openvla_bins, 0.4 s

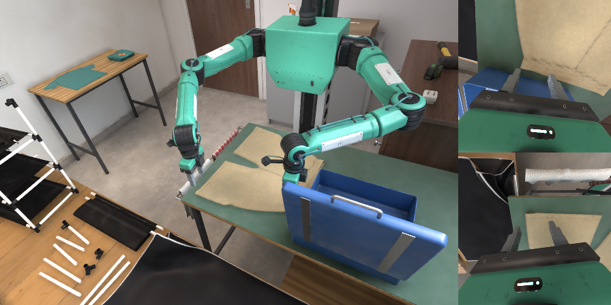R -128 97 1098, 12 75 65, 36 -64 68, 60. L 225 140 987, 12 75 66, 39 -64 66, 60. Base. Camera 1610, -11 -75 -65

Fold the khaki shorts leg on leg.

134 159 139 132 147 145 130 129 160 142 131 148 145 130 128 128 128
